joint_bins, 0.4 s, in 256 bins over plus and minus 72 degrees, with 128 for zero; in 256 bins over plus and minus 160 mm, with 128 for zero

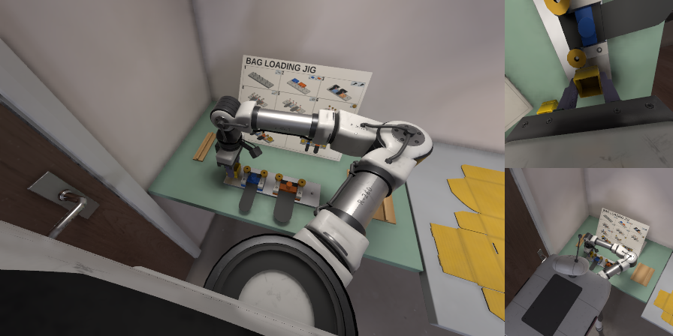R joints 35 94 -89 127 -86 88 3, 579 182 864, -1 1 -100, -100 3 1, 39. Torso joints 588. Base. Camera 241 20 1370, 57 16 -81, 27 -96 0

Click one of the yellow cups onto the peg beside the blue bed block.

128 129 131 128 131 129 128 68 128 128 128 128
